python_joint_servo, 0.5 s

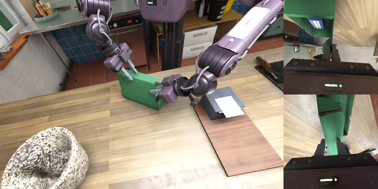R joints 107 5 -111 66 -59 39 71, 550 76 192, -13 38 -92, -99 -2 13, 31. L joints 84 55 -99 78 -46 51 36, 558 183 143, -1 -84 -54, 100 -1 1, 5. Torso joints 814. Base. Camera 874 377 566, -50 -41 -76, -51 85 -13
right.servo_j([1.860, 0.094, -1.937, 1.151, -1.032, 0.688, 1.232])
right.gripper.move(0.031)
left.servo_j([1.472, 0.961, -1.728, 1.354, -0.795, 0.888, 0.633])
left.gripper.move(0.005)
torso.move(0.814)
base.move(0.000, 0.000, 0.000)

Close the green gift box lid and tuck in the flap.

right.servo_j([1.851, 0.093, -1.941, 1.154, -1.031, 0.682, 1.232])
left.servo_j([1.475, 0.960, -1.729, 1.349, -0.800, 0.888, 0.640])
left.gripper.move(0.045)
